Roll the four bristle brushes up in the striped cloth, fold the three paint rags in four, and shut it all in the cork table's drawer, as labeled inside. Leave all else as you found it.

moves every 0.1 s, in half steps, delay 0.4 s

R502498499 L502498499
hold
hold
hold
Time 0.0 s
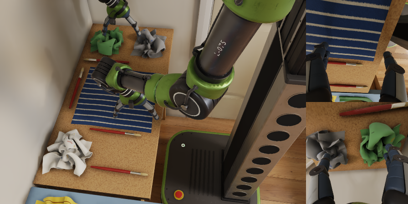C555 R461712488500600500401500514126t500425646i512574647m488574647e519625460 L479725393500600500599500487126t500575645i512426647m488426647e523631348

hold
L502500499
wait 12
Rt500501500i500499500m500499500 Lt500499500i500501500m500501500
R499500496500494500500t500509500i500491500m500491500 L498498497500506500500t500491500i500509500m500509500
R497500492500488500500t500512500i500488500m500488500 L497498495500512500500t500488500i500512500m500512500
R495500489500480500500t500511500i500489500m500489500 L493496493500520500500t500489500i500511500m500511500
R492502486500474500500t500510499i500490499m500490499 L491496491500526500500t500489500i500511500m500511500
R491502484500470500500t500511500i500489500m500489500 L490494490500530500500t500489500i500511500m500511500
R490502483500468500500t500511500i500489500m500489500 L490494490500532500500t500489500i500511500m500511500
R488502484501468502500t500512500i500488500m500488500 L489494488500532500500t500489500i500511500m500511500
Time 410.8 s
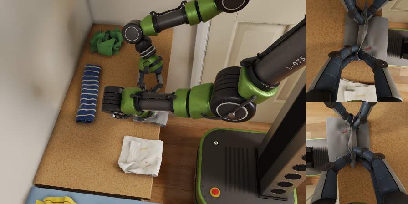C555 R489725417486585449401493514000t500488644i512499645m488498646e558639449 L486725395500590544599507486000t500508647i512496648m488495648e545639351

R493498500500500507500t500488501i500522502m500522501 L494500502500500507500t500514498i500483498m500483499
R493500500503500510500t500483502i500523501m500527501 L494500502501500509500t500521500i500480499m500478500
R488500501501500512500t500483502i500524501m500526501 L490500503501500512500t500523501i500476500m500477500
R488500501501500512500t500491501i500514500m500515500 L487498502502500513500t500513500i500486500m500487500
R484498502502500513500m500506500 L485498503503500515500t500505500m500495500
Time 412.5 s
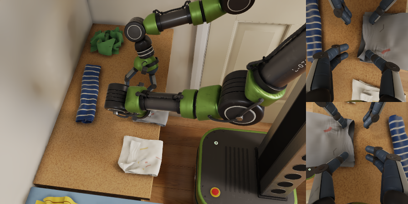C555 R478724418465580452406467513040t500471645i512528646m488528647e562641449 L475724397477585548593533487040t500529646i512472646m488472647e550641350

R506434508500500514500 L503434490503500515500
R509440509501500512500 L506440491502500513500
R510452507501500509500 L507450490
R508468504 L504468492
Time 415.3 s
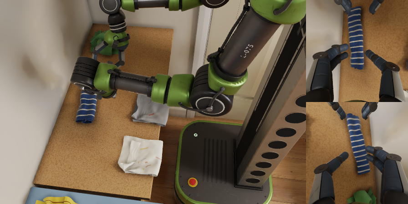C555 R448706435451574453414451512040t500471645i512528646m488528647e548645463 L444706408462578550586549487040t500529646i512472646m488472647e535645359

hold
hold
hold
hold
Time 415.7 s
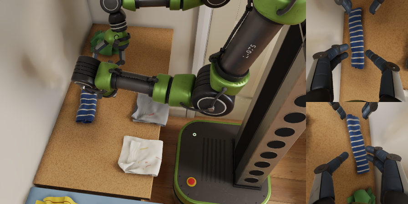C555 R450705434451574454414450512040t500471645i512528646m488528647e547645463 L446705407462578550586550488040t500529646i512472646m488472647e534645359

hold
hold
hold
hold
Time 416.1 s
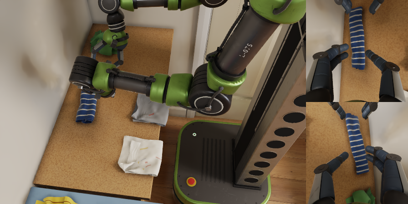C555 R448705435451574454414450512040t500471645i512528646m488528647e547645463 L444705408462578550586550488040t500529646i512472646m488472647e534645359

R503500510503502498500 L508498501506498498500
R507498520505504497500 L517494503514494495500
R510498535511506495500 L530492504525488490500
R512498545514506492500 L535490505531486485500
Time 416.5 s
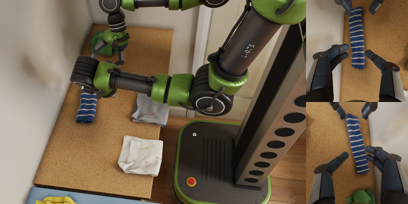C555 R449705434451574454414450512040t500471645i512528646m488528647e547645463 L445705407462578550586550488040t500529646i512472646m488472647e534645359

R513500552517508490500 L541492505537484483500
R512500555516508488500 L542490507539482482500
R510500556518510487500 L545492508539482482500
R512500558519510489500 L545490508539482482500
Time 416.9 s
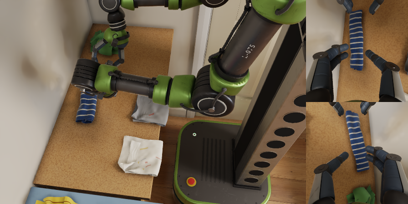C555 R449705437451576456413451512040t500471645i512528646m488528647e547645463 L446705408462576554587548493040t500529646i512472646m488472647e536645358

R512500558519510489500 L545490508539482482500
R513500557519508489500 L543490506540482484500
R513500557517508490500 L543490506540482484500
R513500557517508490500 L545490508542482483500
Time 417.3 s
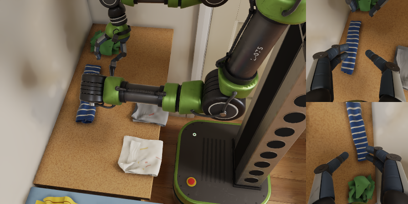C555 R451706446454582466411456512040t500471645i512528646m488528647e547645464 L453703409464567565591539511040t500529646i512472646m488472647e541646356

R512500558519510489500 L545490508541482481500
R512500555519510489500 L545492508539482482500
R510500549515508490500 L539492507534484486500
R509500537511506492500 L531494505526486489500
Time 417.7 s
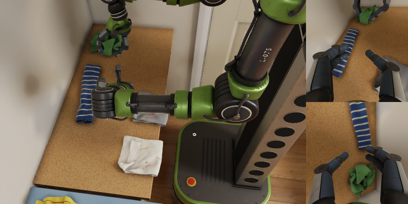C555 R453706456458588477409460512040t500471645i512528646m488528647e546644465 L460701411463555574593526527040t500529646i512472646m488472647e548647354

R505500524 L520496503517492493500
hold
hold
R503498500 L502498499
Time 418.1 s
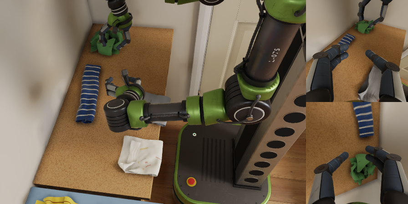C555 R454706465463592487408464513040t500471645i512528646m488528647e545644465 L466700412460542581591509540040t500529646i512472646m488472647e555647354

hold
hold
R499506506502500499500
R494514512
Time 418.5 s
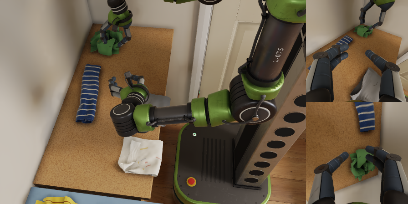C555 R455707468464593491407466513040t500471645i512528646m488528647e544644466 L469699413458538583590503544040t500529646i512472646m488472647e557647353

R487526519503502498500
R484534526
R480538531502502496500
R482542533504500495500
R482544530504500495500
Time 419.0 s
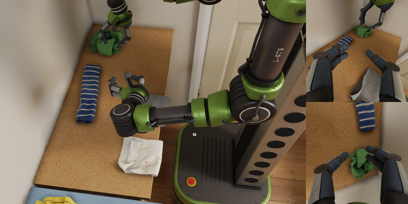C555 R454708469465593491407466513040t500471645i512528646m488528647e543643466 L469699412458538583590503544040t500529646i512472646m488472647e557647353

R483548524504500495500
R485550520504502495500
R489552515504502495500
R493544510502502496500
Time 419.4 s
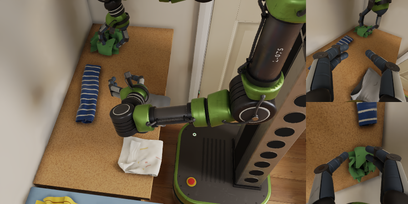C555 R451714474467594493406468513040t500471645i512528646m488528647e536641468 L468699412458538583590503544040t500529646i512472646m488472647e557647353

R495534506502500496500
R497522502500500497500
hold
hold
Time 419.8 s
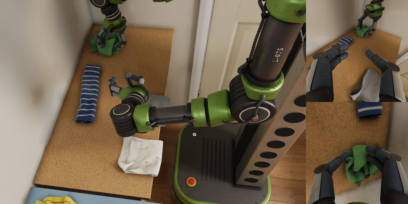C555 R449722477470595495405471513040t500471645i512528646m488528647e531639469 L468699412458538583590503544040t500529646i512472646m488472647e557647353

hold
hold
R503498500t500504500i500497500m500496500
Rt500505500i500496500m500495500
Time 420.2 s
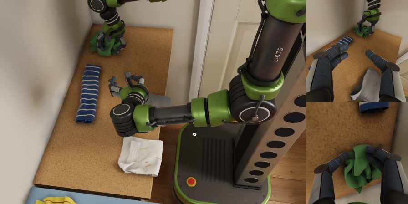C555 R448727478472596495405472513040t500471645i512528646m488528647e527637470 L468699412458538583590503544040t500529646i512472646m488472647e557647353

Ri500496500m500495500
Rt500505500i500496500m500495500
R502498499t500504500i500496500m500495500
Rt500504500i500496500m500495500
Rt500504500i500496500m500495500
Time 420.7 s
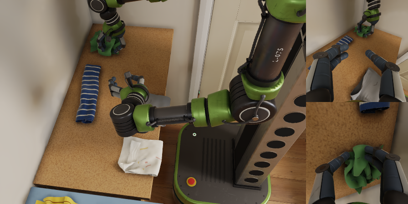C555 R448727478472596495405472513034t500475645i512525646m488525647e527637470 L468699412458538583590503544040t500529646i512472646m488472647e557647353

Rt500504500i500496500m500495500
Rt500504500i500496500m500495500
Rt500504500i500496500m500495500
Rt500504500i500496500m500495500
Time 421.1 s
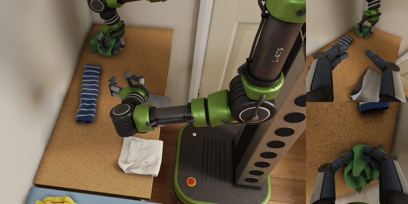C555 R448727478472596495405472513023t500480645i512520646m488519647e527637470 L468699412458538583590503544040t500529646i512472646m488472647e557647353

Rt500504500i500496500m500495500
Rt500504500i500496500m500495500
Rt500504500i500496500m500495500
Rt500504500i500496500m500495500
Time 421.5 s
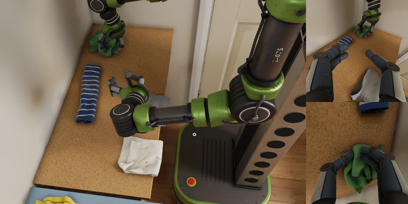C555 R448727478472596495405472513014t500484645i512517646m488514647e527637470 L468699412458538583590503544040t500529646i512472646m488472647e557647353

Rt500505500i500496500m500494499
Rt500505500i500496500m500494499
Rt500505500i500496500m500494500
Rt500505500i500496500
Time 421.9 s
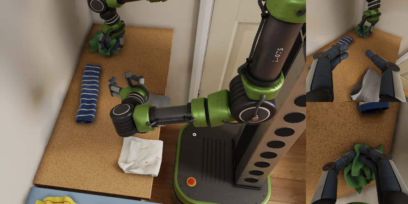C555 R448727478472596495405472513005t500489645i512512646m488509647e527637470 L468699412458538583590503544040t500529646i512472646m488472647e557647353

Rt500506499i500495500
Rt500502499i500495500m500496498
Ri500495500m500496498
Rt500504499i500497500m500495498
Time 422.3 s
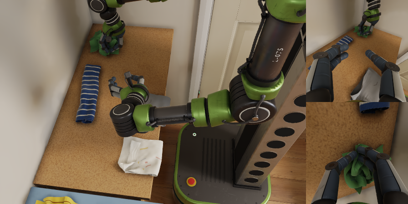C555 R448727478472596495405472513000t500492646i512508646m488505648e527637470 L468699412458538583590503544040t500529646i512472646m488472647e557647353

Rt500512495i500495497m500490496
Rt500519490i500489493m500484492
Rt500525486i500485491m500479489
hold
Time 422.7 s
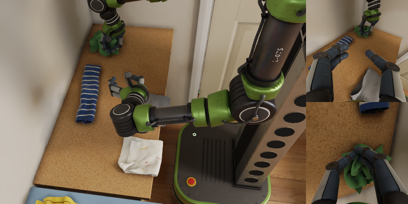C555 R448727478472596495405472513000t500492647i512504647m488505648e527637470 L468699412458538583590503544040t500529646i512472646m488472647e557647353

Rt500523487i500488494
hold
hold
R500498500
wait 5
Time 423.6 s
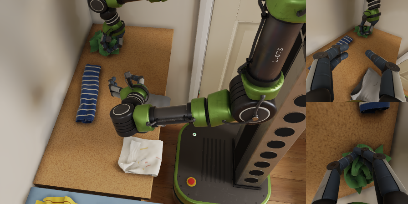C555 R448727478472596495405472513000t500495646i512500644m488506648e527637470 L468699412458538583590503544040t500529646i512472646m488472647e557647353

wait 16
R508486497500500503500
R514472495500500507500
R526452491499500513500
R535438490500498517500
R541426488499498520500
R542422487498498521500
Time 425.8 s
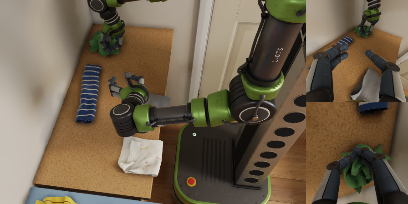C555 R448726478471596495405472513000t500495646i512500644m488506648e527637470 L468699412458538583590503544040t500529646i512472646m488472647e557647353

R541420485498498521500
R542422483498498521500
R538422478499498520500
R537424469499498520500
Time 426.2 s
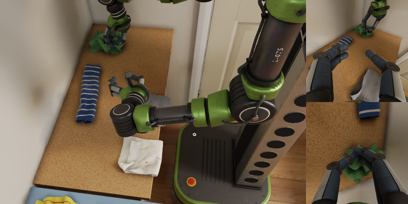C555 R453716476462592495408463513000t500495646i512500644m488506648e540643468 L469699412458538583590503544040t500529646i512472646m488472647e557647354

R532426462501500519500m500478489
R529430455501500519500
R529432450503500518500
R527432449503500518500
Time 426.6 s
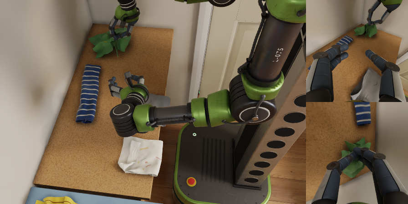C555 R459703473452587493413453512000t500495646i512500644m488506648e554646465 L468699412458538583590503544040t500529646i512472646m488472647e557647354

R526432447503500518500
R525434448501500519500
R522444455502500516500
R519456464502500513500
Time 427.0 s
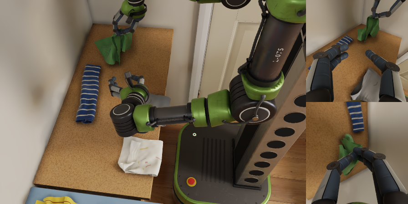C555 R463690465442581495419443512000t500495646i512500644m488506648e567647463 L469699412458538583590503544040t500529646i512472646m488472647e557647354

R511470477
hold
hold
R502498499498498501500
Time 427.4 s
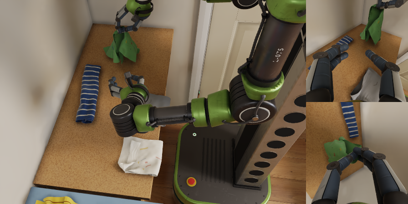C555 R466682458436576496424436511000t500495646i512500644m488506648e572647463 L469699412458538583590503544040t500529646i512472646m488472647e557647354

hold
hold
hold
hold
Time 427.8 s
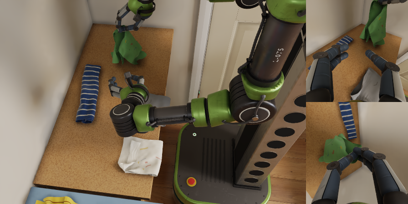C555 R467679456434575496425434511000t500495646i512500644m488506648e575647463 L468699412458538583590503544040t500529646i512472646m488472647e557647354

hold
hold
hold
hold
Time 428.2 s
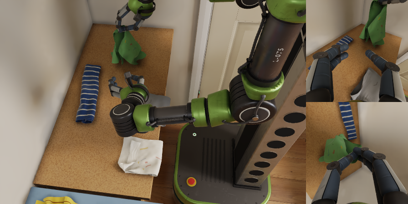C555 R467679456434575495425434511000t500495646i512500644m488506648e575647463 L469699412458538583590503544040t500529646i512472646m488472647e557647354

hold
hold
hold
hold
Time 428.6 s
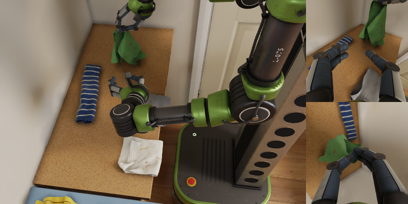C555 R467679456434575495425434511000t500495646i512500644m488506648e575647463 L468699412458538583590503544040t500529646i512472646m488472647e557647354

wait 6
R501504494 L502500496
R497512490500500497500 L500500490
R494522482499500496500 L499502481501498502500
R491530477500500493500 L498504472
R490534473499500491500 L497504468504496502500
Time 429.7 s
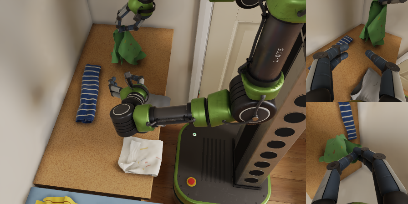C555 R467679456434575495425434511000t500495646i512500644m488506648e575647463 L468699412458538583590503544040t500529646i512472646m488472647e557647354

R489534471499500491500 L496504466
R488532466499500491500 L496504466503496500500
R489528464 L496504466501496502500
R489522461498500494500 L496504466501496502500
